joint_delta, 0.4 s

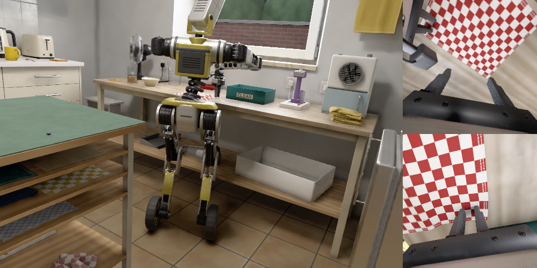R joints 79 23 -92 82 81 -82 -8, 489 -87 794, 0 0 -100, 92 -39 0, 21. L joints 86 7 -80 52 -100 91 41, 581 50 896, 6 -2 -100, 6 100 -2, 84. Torso joints 347. Base. Camera -1658 -289 1121, 95 13 -28, 16 -98 8

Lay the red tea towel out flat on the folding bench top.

R499488504450503502462500 L500499500498500500499500 B500500500
